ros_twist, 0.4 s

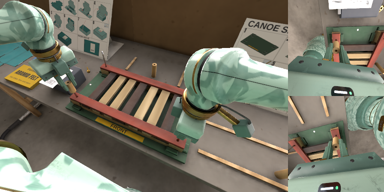R 346 -1 944, -1 1 -100, -100 1 1, 20. L 346 410 943, 0 -1 -100, 97 -25 0, 20. Base. Head 25 52. Camera 164 32 1295, 56 26 -79, 42 -91 0

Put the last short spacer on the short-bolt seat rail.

right_twist: {linear: {x: 0.001, y: 0.000, z: -0.007}, angular: {x: 0.00, y: 0.00, z: 0.00}}
right_gripper: {position: 0.000}
left_twist: {linear: {x: 0.000, y: 0.000, z: 0.000}, angular: {x: 0.00, y: 0.00, z: 0.00}}
left_gripper: {position: 0.000}
cmd_vel: {linear: {x: 0.000, y: 0.000}, angular: {z: 0.000}}
head: {pan: 0.00, tilt: 0.00}
